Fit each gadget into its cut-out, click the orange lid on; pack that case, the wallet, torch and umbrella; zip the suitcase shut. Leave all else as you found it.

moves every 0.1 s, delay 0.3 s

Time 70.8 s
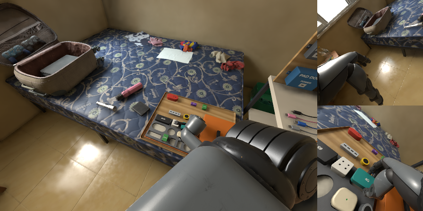C550 R550667353501600500538500592041t516518624i526575625m506575625r487542557e579609249 L358596240500600500562500422096t517513622i529394623m506393625r482393621e418592157 E462550

R501501497500502500500
R501502496
R501503498
R500503500
R500503500
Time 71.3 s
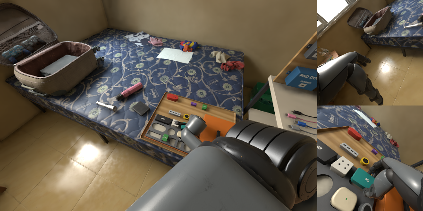C550 R550667352500600500540500592041t516518624i526575625m506575625r487542557e578609248 L358596240500600500562500422096t517513622i529394623m506393625r482393621e418592157 E462550

R500504500
R500504500
R500502500
hold
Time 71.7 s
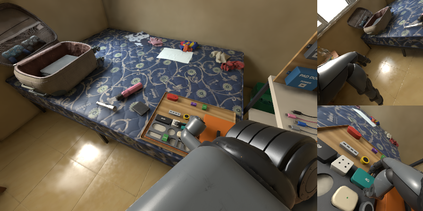C550 R550668352500600500540500592041t516518624i526575625m506575625r487542557e578609248 L358596240500600500562500422096t517513622i529394623m506393625r482393621e418592157 E462550

hold
R500501500t501510499i500495499m500495499
Rt501500500i500499500m500499500
Rt500499500i500501500m500501500
R500499500t500499500i500502500m500502500
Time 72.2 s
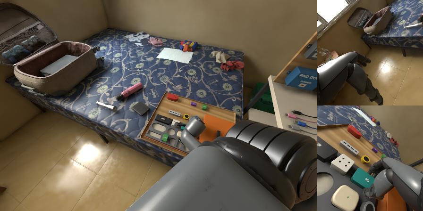C550 R551670352501600500540500592041t516518624i526575625m506575625r487542557e578610248 L358596240500600500562500422096t517513622i529394623m506393625r482393621e418592157 E462550

Rt500499500i500503500m500503500
R500498500t500498500i500503500m500503500
R500497500t500496500i500505500m500504500r500499504
R500495500r500499505
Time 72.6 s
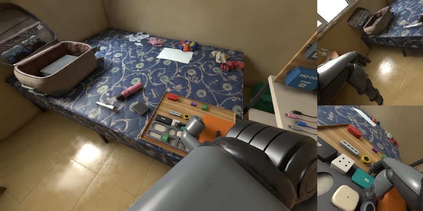C550 R551670352500600500540500592045t517515624i526577625m506577625r487542557e578610248 L358596240500600500562500422096t517513622i529394623m506393625r482393621e418592157 E462550

R501485500t500498500r500500506
R502476504r500500506
R505477518r500499505
R508484534
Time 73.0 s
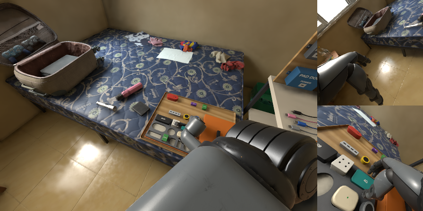C550 R551667352500600500540500592053t517512624i527581625m506581625r487541561e578609248 L358596240500600500562500422096t517513622i529394623m506393625r482393621e418592157 E462550

R512492545e505509542
R514497551e504507547
R515499553e500505547
R514499553e498502547
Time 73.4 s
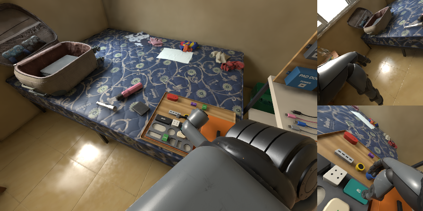C550 R553659362500600500540500592053t517512624i527582625m506581625r487540566e580612259 L358596240500600500562500422096t517513622i529394623m506393625r482393621e418592157 E462550

R514499553
R515500553
R514503550
R512506544
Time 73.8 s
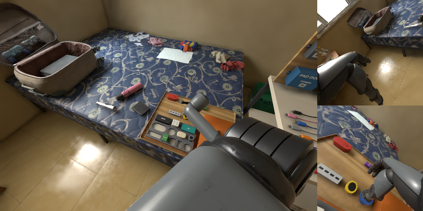C550 R559659385500600499540501592053t517512624i527582625m506581625r487540566e579613280 L358596240500600500562500422096t517513622i529394623m506393625r482393621e418592157 E462550

R508513528
R504518513
R501514503
hold
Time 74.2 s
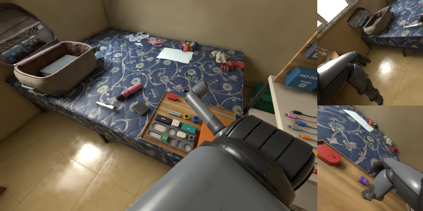C550 R565661405500600499540501592053t517512624i527582625m506581625r487540566e575611296 L358596240500600500562500422096t517513622i529394623m506393625r482393621e418592157 E462550

hold
hold
hold
R504501499t500506500i500495500m500495500
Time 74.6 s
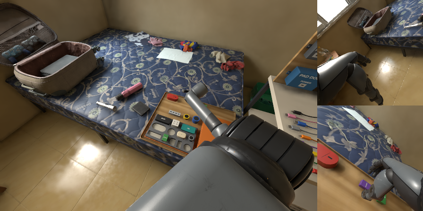C550 R565665407500600499540500592053t517512624i527582625m506581625r487540566e574612297 L358596240500600500562500422096t517513622i529394623m506393625r482393621e418592157 E462550

R507503498t500511500i499489500
R505509498500499500500m500495500
R501516499t500504500i499494500m500495500
R500518499500499500500t500499500m500498500
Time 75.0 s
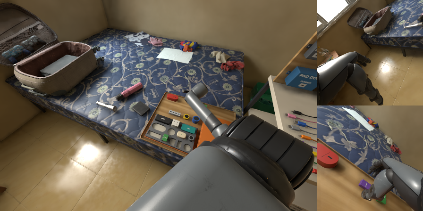C550 R567666407500600500540500592049t517514624i527580625m506579625r487540566e575612296 L358596240500600500562500422096t517513622i529394623m506393625r482393621e418592157 E462550

R500515500t500504499i500497499m500497499
R500509500t500502500i500499500m500497500
Rt500503499i500498499m500498499
Rt500499500i500501500m500498500
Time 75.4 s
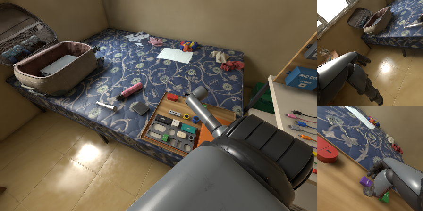C550 R567672406500600500539500592036t517520624i526571625m506574625r487540566e574612296 L358596240500600500562500422096t517513622i529394623m506393625r482393621e418592157 E462550

Rt500499500
Rt500501500i500498500m500498500
Rt500504500i500496500m500496500
Rm500496500
Rt500504500i500496500m500496500
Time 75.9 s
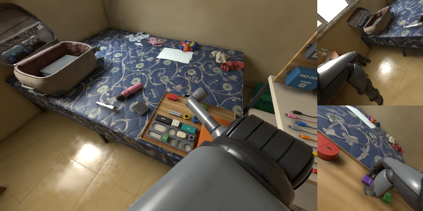C550 R567673406500600500539500592031t517523623i526570624m506571624r487540566e573613296 L358596240500600500562500422096t517513622i529394623m506393625r482393621e418592157 E462550

Rt500504500i500496500m500496500
Ri500496500m500496500
Rt500503500i500496500m500496500
Rt500502500i500499500m500499500
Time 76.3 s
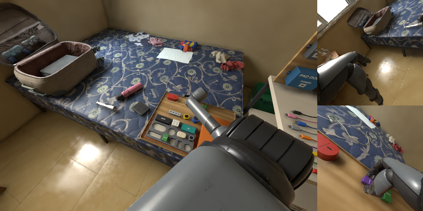C550 R567673406500600500539500592021t517527623i525565624m506566624r487540566e573613296 L358596240500600500562500422096t517513622i529394623m506393625r482393621e418592157 E462550

Rt501509498i500497499m500497499r500501498
R500501500t502516495i500494498m500494497r500500497
R500499500t502518494i499492497m500493496
R500487500t502518495i499490498m500491497r500500497
R500475499500499500500t501517495i499490497r500500497e510495498
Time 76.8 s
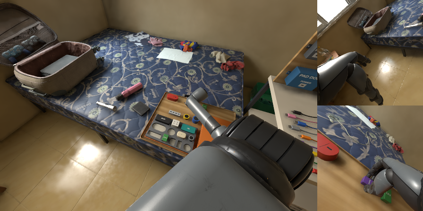C550 R567673406500600500539500592018t517529624i525564625m506564625r487540565e573613296 L358596240500600500562500422096t517513622i529394623m506393625r482393621e418592157 E462550

R497470493500496500500e515494493
R493471484500491500500r500500497
R486483469499483500500
R480494457499475500500
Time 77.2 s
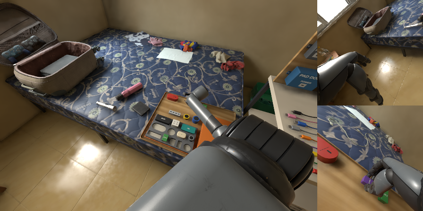C550 R567668406500600500538500593017t517530623i525563625m506563624r487540562e575612295 L358596240500600500562500422096t517513622i529394623m506393625r482393621e418592157 E462550

R477500451500472501500t502517495r500501498
R477501449500471501500
R477501449499470501500
R477501449499470500500r500501499e531469475
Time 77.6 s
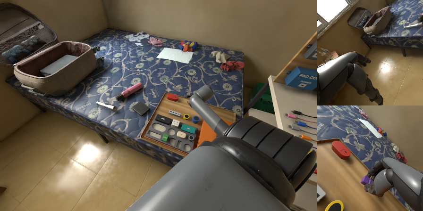C550 R562660394501600500515500599017t516530623i525563625m506563625r487540559e585609284 L358596240500600500562500422096t517513622i529394623m506393625r482393621e418592157 E462550

R477501449499471500500
R477501449499471501500
R477501449499471501500
R477501449499471501500
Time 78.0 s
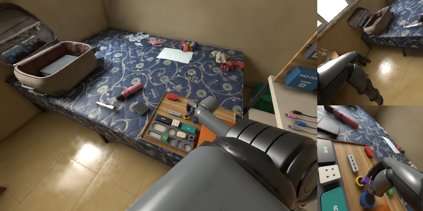C550 R552660372501600501471500596017t516530623i525563625m506563625r487542558e597599269 L358596240500600500562500422096t517513622i529394623m506393625r482393621e418592157 E462550

R477501449499471501500
R478502450499471501500
R480504455499473500500
R483507462499476500500
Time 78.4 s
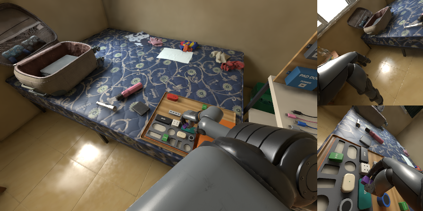C550 R540660347501600501429500571017t516530623i525563625m506563625r487542557e610580265 L358596240500600500562500422096t517513622i529394623m506393625r482393621e418592157 E462550

R489514476499485501500
R496518490
R499512497
R500504499
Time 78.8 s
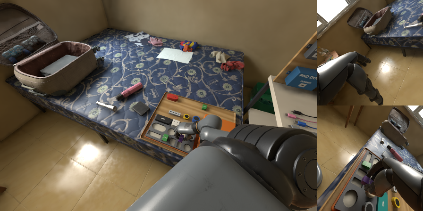C550 R532662329501600500408501540017t516530623i525563625m506563625r487542557e614570272 L358596240500600500562500422096t517513622i529394623m506393625r482393621e418592157 E462550

hold
hold
hold
hold
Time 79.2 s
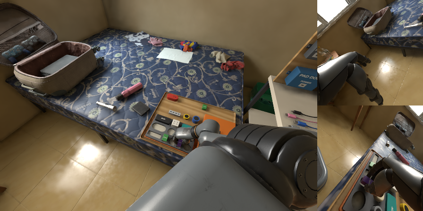C550 R531666327500600500408500539017t516530623i525563625m506563625r487542557e613572272 L358596240500600500562500422096t517513622i529394623m506393625r482393621e418592157 E462550

R500501501
R499502502
R499503502500501500500
R500504501
R500504500
R500504500
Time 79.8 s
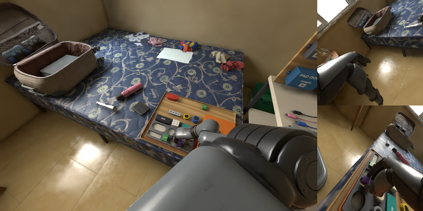C550 R531667328500600500408500539017t516530623i525563625m506563625r487542557e613573272 L358596240500600500562500422096t517513622i529394623m506393625r482393621e418592157 E462550

R500504500
R500504500
R500500500
hold
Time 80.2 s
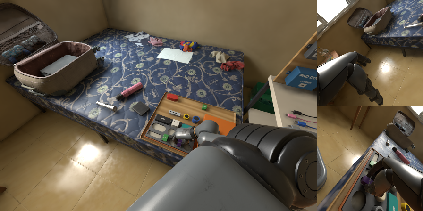C550 R531669328500600500408500540017t516530623i525563625m506563624r487542557e612574272 L358596240500600500562500422096t517513622i529394623m506393625r482393621e418592157 E462550

hold
hold
hold
hold
